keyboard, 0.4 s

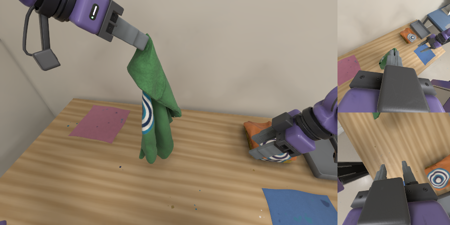R 242 369 251, -44 88 20, 47 3 88, 45. L -58 114 319, 60 62 51, 64 0 -77, 2. Base. Head 8 44. Camera 681, 0 69 72, 100 0 0

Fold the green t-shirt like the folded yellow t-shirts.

R> a16 f16 w9 i3 q5 j8 L> r2 s1 e12
